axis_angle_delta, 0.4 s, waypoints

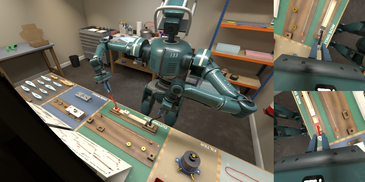R 353 -295 193, 8 45 -89, 98 -18 0, 15. L 354 106 193, 5 -26 -96, -98 -18 0, 14. Base. Camera 857 238 740, -68 -40 -62, -52 86 1

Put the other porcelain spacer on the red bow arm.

right position: 0.0 0.0 0.0; rotation: -0.84 0.54 -0.06 0.1; gripper: 2.7
left position: 0.0 0.0 0.0; rotation: 0.54 0.82 0.20 0.1; gripper: 2.7
base: 0.0 0.0 0.0
